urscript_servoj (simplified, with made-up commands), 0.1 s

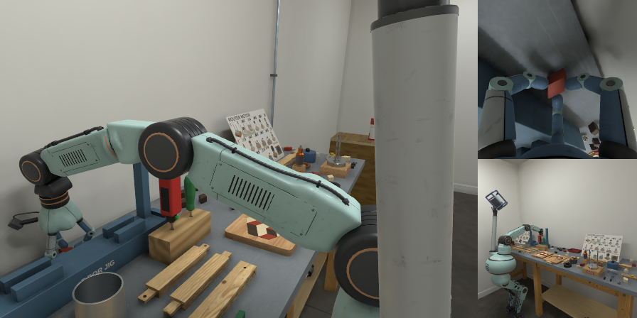R joints -8 54 45 -10 68 77, 666 63 19, 6 -12 -99, 41 -90 14, 27, tips 0 -24 132, 18 11 133, -17 10 133. Torso joints 233. Base. Camera -36 468 487, 44 -85 -29, -88 -47 2
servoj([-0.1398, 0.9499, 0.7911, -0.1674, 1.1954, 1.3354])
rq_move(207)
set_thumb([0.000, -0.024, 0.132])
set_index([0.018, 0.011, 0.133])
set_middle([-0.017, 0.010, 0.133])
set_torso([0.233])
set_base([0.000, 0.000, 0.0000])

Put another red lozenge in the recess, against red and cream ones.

servoj([-0.1353, 0.9268, 0.8079, -0.1659, 1.2008, 1.3297])
rq_move(233)
set_thumb([0.000, -0.021, 0.132])
set_index([0.015, 0.009, 0.131])
set_middle([-0.014, 0.008, 0.131])
